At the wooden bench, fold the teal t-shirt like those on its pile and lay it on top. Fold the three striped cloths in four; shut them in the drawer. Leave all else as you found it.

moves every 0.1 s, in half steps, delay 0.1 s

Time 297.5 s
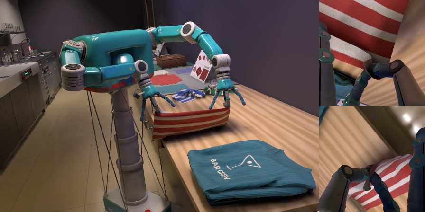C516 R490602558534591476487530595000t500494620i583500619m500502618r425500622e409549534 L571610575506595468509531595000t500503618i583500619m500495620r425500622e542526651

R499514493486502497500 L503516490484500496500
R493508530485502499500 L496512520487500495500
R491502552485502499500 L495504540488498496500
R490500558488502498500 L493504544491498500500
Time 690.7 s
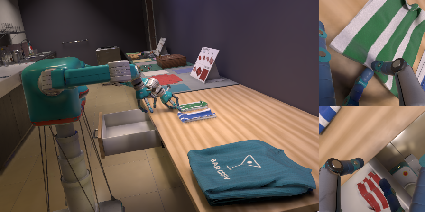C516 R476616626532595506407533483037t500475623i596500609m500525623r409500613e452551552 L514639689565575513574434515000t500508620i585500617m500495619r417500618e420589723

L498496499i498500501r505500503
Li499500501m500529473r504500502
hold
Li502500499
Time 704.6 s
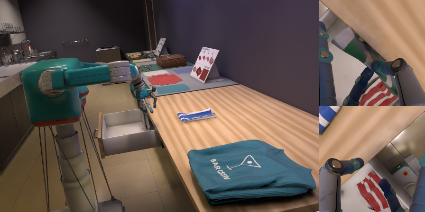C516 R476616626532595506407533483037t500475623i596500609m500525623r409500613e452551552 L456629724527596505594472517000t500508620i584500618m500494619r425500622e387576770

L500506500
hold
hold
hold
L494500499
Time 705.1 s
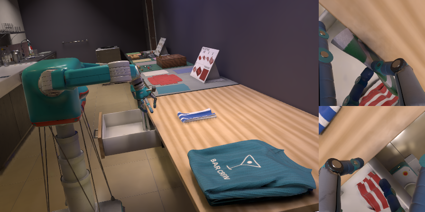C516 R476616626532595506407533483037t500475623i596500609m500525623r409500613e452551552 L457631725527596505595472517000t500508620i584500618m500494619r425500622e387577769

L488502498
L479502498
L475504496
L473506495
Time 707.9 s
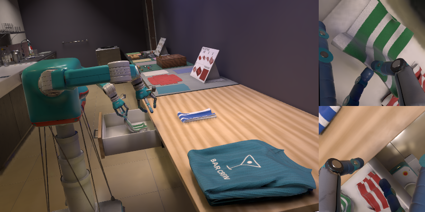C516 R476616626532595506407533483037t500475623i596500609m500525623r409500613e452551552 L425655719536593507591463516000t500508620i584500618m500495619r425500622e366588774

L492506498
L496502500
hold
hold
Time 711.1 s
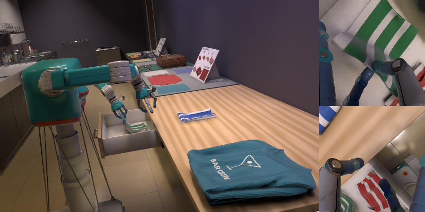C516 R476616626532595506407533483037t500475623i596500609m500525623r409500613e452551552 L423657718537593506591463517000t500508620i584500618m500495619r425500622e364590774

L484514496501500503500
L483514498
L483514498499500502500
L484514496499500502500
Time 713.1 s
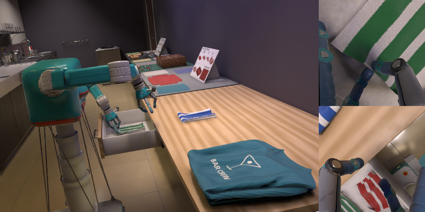C516 R476616626532595506407533483037t500475623i596500609m500525623r409500613e452551552 L408675716531595506594469517000t500508620i584500618m500495619r425500622e357598771

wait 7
Lt500481486i502500499m500526478r498500499
Lt500494495i506500495m500510492r490500495
Lt500508501i507500495m500491502r485500491
Lt500513503i511500491m500485504r482500488
Lt500514504i510500492m500482505r488500491
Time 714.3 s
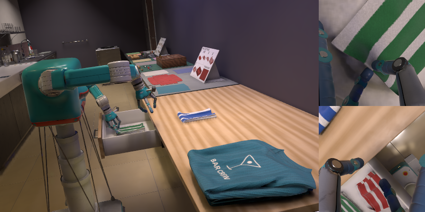C516 R476616626532595506407533483037t500475623i596500609m500525623r409500613e452551552 L408675716531595506594469517005t500511620i588500616m500492619r414500616e356598771

Lt500508502m500489503r492500494
Li503500497m500496501
Lt500499500i502500498
Lt500499500
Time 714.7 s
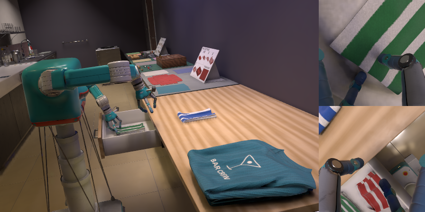C516 R476616626532595506407533483037t500475623i596500609m500525623r409500613e452551552 L408675716531595506594469517029t500521623i595500610m500479623r403500608e356598771

hold
hold
R505498503 L496488500498500504500
R512498504 L492478498498500508500
R517498507 L494468499498500508500
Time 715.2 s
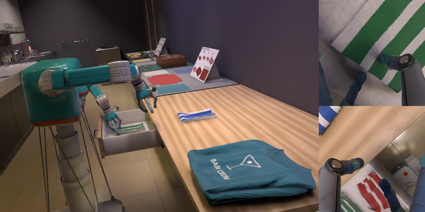C516 R477616627532595506407533483037t500475623i596500609m500525623r409500613e452551552 L408674716529596505594471517028t500521623i596500609m500479623r403500608e357597771

R520500509501500498500 L498460499499500506500t500501500e505484507
R522500509 L502454501
R522500509 L504452500
R520500509 L506452501499500502500
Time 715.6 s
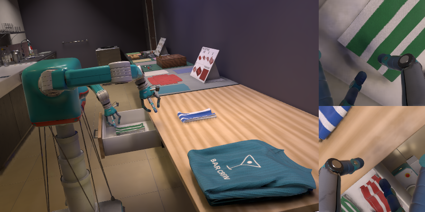C516 R481617628533594506407533483037t500475623i596500609m500525623r409500613e453552554 L407665716525597505595474517029t500521623i596500609m500479623r403500608e358593773

R520500509 L510452503m500499500
R520500509501500498500 L511452501500500500500
R520502509 L512454502501500498500
R520502509 L514456503502500496500
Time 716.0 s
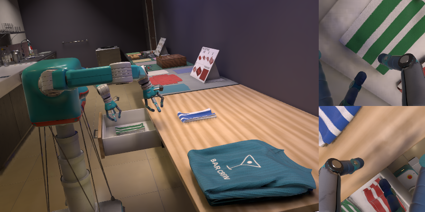C516 R485617630533594506407533483037t500475623i596500609m500525623r409500613e453553557 L410656716525597504595475517030t500522623i596500609m500479623r403500608e361588775

R519502508 L516456504501500494500t500501500m500499500
R517502507 L520456506501500494500
R517502507499500497500 L520458506501500494500t500501500
R517502507 L524458506501500494500
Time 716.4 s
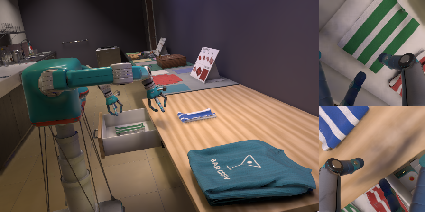C516 R490618632533594506407534483037t500475623i596500609m500525623r409500613e453555559 L414646717529596505594471517032t500522623i596500609m500478623r403500608e363583776

R517502507 L526460507501500494500t500501500m500499500e505486503
R517504507 L526460507501500494500
R517504507 L525462509501500494500
R517504507501500498500 L528462508501500494500
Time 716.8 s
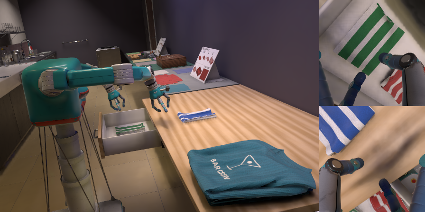C516 R494620634534594506408534483037t500475623i596500609m500525623r409500613e454556562 L419639719533594506593467517033t500523623i596500609m500477623r403500608e364579777

R519502508 L528464508501500494500
R519502508 L529464509502500492500
R519504508 L529464509503500490500
R519506508 L530466507502500492500
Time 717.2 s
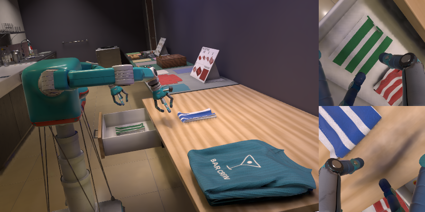C516 R499621636534594506408535483037t500475623i596500609m500525623r409500613e454557565 L427630721538592507591461517034t500523623i596500609m500477623r403500608e366574778

R519504508 L532468508500500491500
R519504508501500498500 L534468509501500489500
R517506507 L534468509503500490500
R517506507 L534470509503500490500
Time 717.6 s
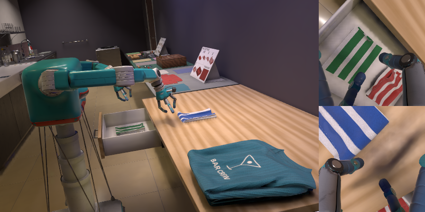C516 R503623637535594507408535483037t500475623i596500609m500525623r409500613e454559569 L434623723544589508588455516034t500523623i596500609m500477623r403500608e368571778

R519506508 L534472509501500489500
R516506508 L532474508500500491500
R512504507 L530478507501500494500
R510502503499500497500 L522484505501500494500
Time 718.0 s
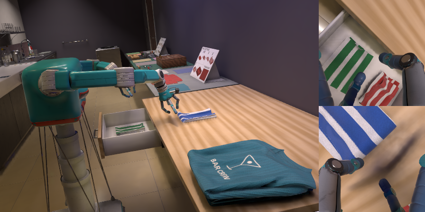C516 R507625639535594507408535483037t500475623i596500609m500525623r409500613e453561573 L442618725550586509585449515034t500523623i596500609m500477623r403500608e370570777

R508502502 L514488503
L505492503
hold
hold
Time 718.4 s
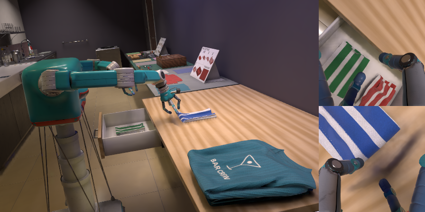C516 R508626640536593506408536483037t500475623i596500609m500525623r409500613e453562574 L445616726552585509584447515034t500523623i596500609m500477623r403500608e372569777

R498496499
L499498497
L497500489
L494504481t500499500m500501500
L492508469t500496499i499500501m500506498r501500501
L491512461501500503500t500498500i501500500m500502500r501500500
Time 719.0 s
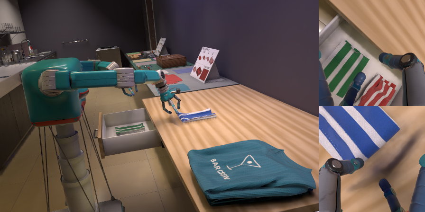C516 R508625640536593506408536483037t500475623i596500609m500525623r409500613e453562574 L444617723552585509584447515033t500523623i596500609m500477623r403500608e373571776

L488516458500500504500t500496499i499500501m500505498
L489516456t500500501i500500499m500500501
L488518455498500504500t500497499i499500500m500504499
L488518455t500500501i501500499m500500501r497500497
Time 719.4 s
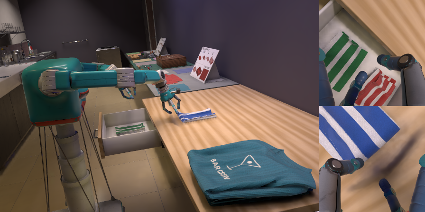C516 R508625640536593506408536483037t500475623i596500609m500525623r409500613e453562574 L443621715550586509585449516026t500520623i595500610m500481622r407500611e380577773

L488520458501500503500t500497499m500504499r497500497
L488520458501500503500t500500501i503500497m500500501r496500496
L488520458500500504500t500497499m500504499r497500497
L488522458t500499501m500500501r496500496
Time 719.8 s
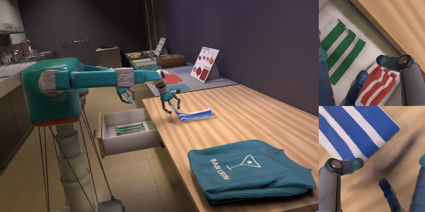C516 R508625640536593506408536483037t500475623i596500609m500525623r409500613e453562574 L440626705548587509586451516022t500518623i593500611m500483622r408500612e387584767

L488522458498500504500t500497499m500504499r496500497
L488522458t500499501m500500501r496500496
L487524459499500502500i502500498r497500497
L487526459501500503500t500501500i504500497r498500498
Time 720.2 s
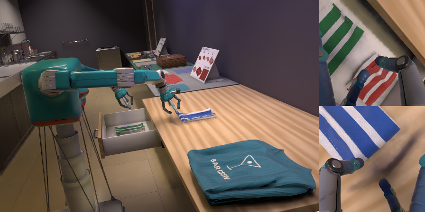C516 R508625640536593506408536483037t500475623i596500609m500525623r409500613e453562574 L438631696546588508587453516018t500516623i593500612m500485622r406500610e393591760

L487524459500500504500t500499500i502500498
L487524459i504500496m500501500e511534465
L487524461t500495498i503500498m500506497r501500501e509536466
L485524460499500502500t500498500i504500496m500502500r499500500
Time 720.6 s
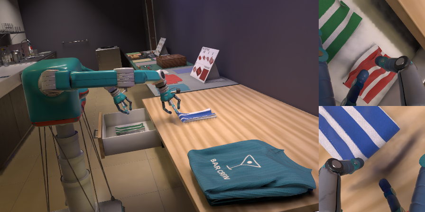C516 R509625640536593506408536483037t500475623i596500609m500525623r409500613e453562574 L436637687544590508588455516018t500516623i592500612m500484623r404500608e396598752

L485524460t500497499i503500497m500505498r501500501
L487526461499500502500t500500501i502500498m500500501r500500499
L487528461499500502500t500497498i501500500m500504498r501500500
L487528464t500499501i501500499m500500502r498500498
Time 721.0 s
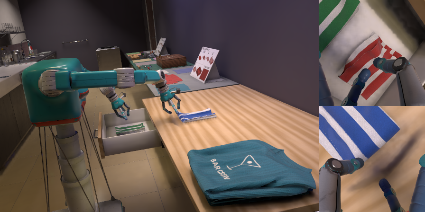C516 R508625640536593506408536483037t500475623i596500609m500525623r409500613e453562574 L433643678543590508589457516011t500512622i595500609m500488622r405500610e399604745

L488530467499500502500t500497499i499500501m500504499r498500498
L489534469t500500501i500500499m500500501r497500497
L492538473501500503500t500496498i501500499m500506497r498500498
L496542478501500503500t500501501i502500498m500499501r497500497
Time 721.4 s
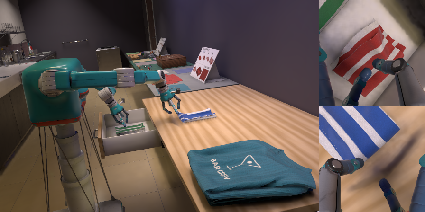C516 R508625640536593506408536483037t500475623i596500609m500525623r409500613e453562574 L431651670541591507589458517007t500510622i594500611m500490622r407500611e399609738

L498544483t500497499i502500498m500505498r497500497
L499546488t500502501i503500497m500497501r496500496
L499546493t500498499i502500498m500503499r497500497
L501546494t500501501i503500497m500497502
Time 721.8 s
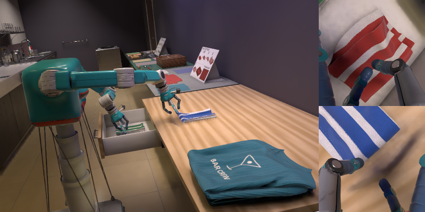C516 R508625640536593506408536483037t500475623i596500609m500525623r409500613e453562574 L430661667540591508590459516003t500509622i593500611m500493621r408500612e398613734

L498546495
L502544496m500498501r496500496
L513534500r497500497
L525520504
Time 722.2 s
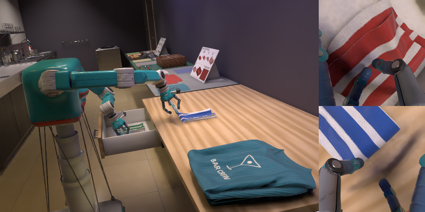C516 R508625640536593506408536483037t500475623i596500609m500525623r409500613e453562574 L430670666540591508590459516006t500510623i593500612m500491623r408500612e395616733

L525510504
L519502503
hold
L502498501
